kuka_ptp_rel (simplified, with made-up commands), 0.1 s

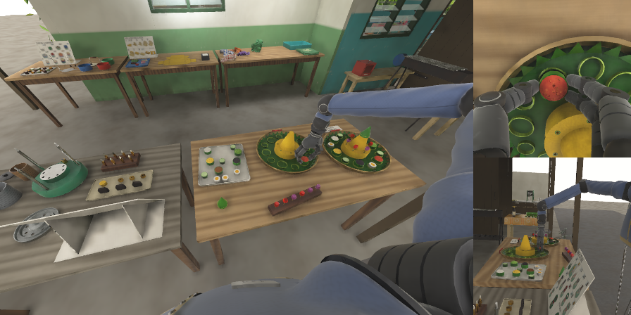R joints 101 64 -125 93 -65 3 33, 702 -593 826, -1 0 -100, 9 100 0, 42, tips 0 -32 176, 15 32 178, -15 33 178. Torso joints 730. Base. Camera 131 -23 1548, 68 -16 -72, -23 -97 0

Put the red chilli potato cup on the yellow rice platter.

PTP_REL {A1 -0.13, A2 -0.03, A3 -0.01, A4 -0.05, A5 0.13, A6 -0.04, A7 0.00}
GRIP(28.4)
SET_thumb({thumb_x 0.0, thumb_y -4.5, thumb_z 1.0})
SET_index({index_x 0.0, index_y 4.0, index_z 1.0})
SET_middle({middle_x 0.0, middle_y 4.0, middle_z 1.0})
